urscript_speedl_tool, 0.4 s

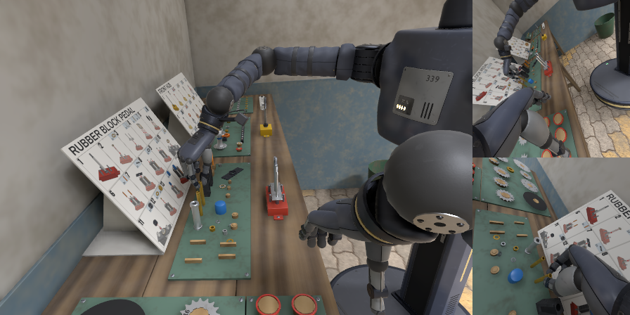R -122 366 646, 0 100 0, -74 0 -67, 0, tips 15 37 124, 16 57 126, 6 44 67, -10 40 60, -21 40 54. L 133 307 282, -1 100 0, 20 0 -98, 96, tips 15 12 123, 21 -106 124, 4 -106 125, -13 -107 122, -28 -104 102. Base. Camera 447, -3 42 91, 100 7 0

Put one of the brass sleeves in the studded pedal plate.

speedl(in_tool([0.005, -0.009, -0.064, 0.00, 0.00, 0.00]), a=5) # right
rq_move(255) # right
set_thumb([0.000, 0.000, 0.000]) # right
set_index([0.000, 0.000, 0.000]) # right
set_middle([0.000, 0.000, 0.000]) # right
set_ring([-0.002, 0.002, -0.002]) # right
set_little([-0.001, 0.001, -0.002]) # right
speedl(in_tool([0.000, 0.000, 0.000, 0.00, 0.00, 0.00]), a=5) # left
rq_move(0) # left
set_thumb([0.000, 0.000, 0.000]) # left
set_index([0.000, 0.000, 0.000]) # left
set_middle([0.000, 0.000, 0.000]) # left
set_ring([0.000, 0.000, 0.000]) # left
set_little([0.000, 0.000, 0.000]) # left
set_base([0.000, 0.000, 0.000])
